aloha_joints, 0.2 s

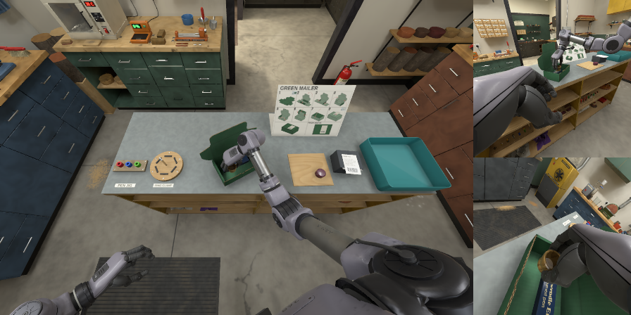R joints 23 0 83 40 -97 -74, 521 -159 91, 1 5 -100, 13 99 5, 33, tips 15 21 124, 22 69 125, 5 68 126, -12 43 56, -28 40 51. L joints -37 90 123 147 -29 -56, 289 270 204, -24 -55 -80, -75 63 -21, 32, tips 15 -23 124, 23 -70 125, 5 -70 125, -11 -40 66, -27 -37 59. Torso joints 604. Base. Camera 217 -29 838, 41 -21 -89, -46 -89 0
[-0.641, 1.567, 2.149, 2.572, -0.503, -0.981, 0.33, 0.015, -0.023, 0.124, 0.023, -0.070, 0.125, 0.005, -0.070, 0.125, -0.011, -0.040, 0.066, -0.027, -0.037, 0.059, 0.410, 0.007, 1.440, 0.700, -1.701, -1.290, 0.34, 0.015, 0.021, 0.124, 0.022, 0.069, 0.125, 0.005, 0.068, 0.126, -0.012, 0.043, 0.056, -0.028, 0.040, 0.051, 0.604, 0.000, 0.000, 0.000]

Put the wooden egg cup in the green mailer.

[-0.643, 1.569, 2.149, 2.578, -0.501, -0.986, 0.34, 0.015, -0.024, 0.124, 0.022, -0.069, 0.125, 0.005, -0.070, 0.125, -0.011, -0.040, 0.066, -0.027, -0.038, 0.058, 0.403, 0.009, 1.408, 0.701, -1.669, -1.314, 0.19, 0.016, 0.035, 0.121, 0.022, 0.064, 0.124, 0.005, 0.061, 0.124, -0.012, 0.042, 0.056, -0.027, 0.040, 0.051, 0.604, 0.000, 0.000, 0.000]
